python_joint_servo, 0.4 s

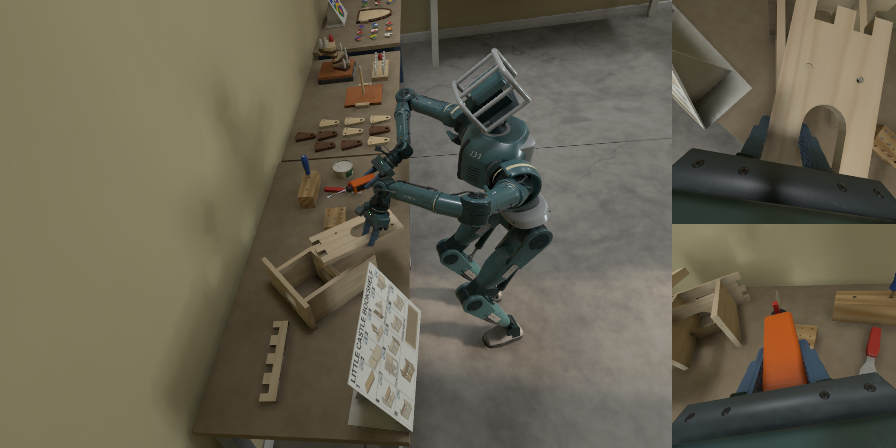R joints 95 58 -107 134 17 -62 -91, 505 -161 164, 88 19 -44, 21 -98 0, 42. L joints 123 39 -116 94 93 -75 67, 565 223 230, 40 11 -91, 26 -97 0, 40. Torso joints 327. Base. Camera 657 1358 1386, 0 -73 -68, -97 16 -17
right.servo_j([1.662, 1.008, -1.859, 2.333, 0.302, -1.087, -1.594])
right.gripper.move(0.042)
left.servo_j([2.154, 0.681, -2.020, 1.634, 1.616, -1.306, 1.161])
left.gripper.move(0.040)
torso.move(0.327)
base.move(0.000, 0.000, 0.000)

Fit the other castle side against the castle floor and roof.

right.servo_j([1.662, 1.010, -1.859, 2.337, 0.296, -1.089, -1.592])
right.gripper.move(0.032)
left.servo_j([2.170, 0.675, -2.029, 1.702, 1.548, -1.294, 1.143])
left.gripper.move(0.000)
